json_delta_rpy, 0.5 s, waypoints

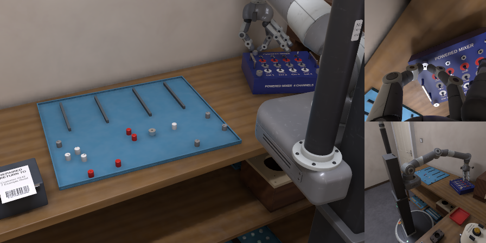R 779 -172 903, -2 -3 -100, -64 -77 4, 8, tips 0 -17 176, 30 125 157, 0 14 178, -30 124 157. Base. Camera -567 599 1549, 79 -28 -55, -33 -94 0

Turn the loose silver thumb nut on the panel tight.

{"arm": {"position": {"x": 0.3, "y": 1.0, "z": 2.8}, "rotation": {"roll": 0.1, "pitch": 0.2, "yaw": -18.7}, "grip": 0.06, "thumb": {"thumb_x": 0.0, "thumb_y": 0.1, "thumb_z": 1.0}, "index": {"index_x": 0.0, "index_y": 0.0, "index_z": -0.1}, "middle": {"middle_x": 0.0, "middle_y": 1.2, "middle_z": 1.2}, "ring": {"ring_x": 0.0, "ring_y": 0.0, "ring_z": -0.1}}}
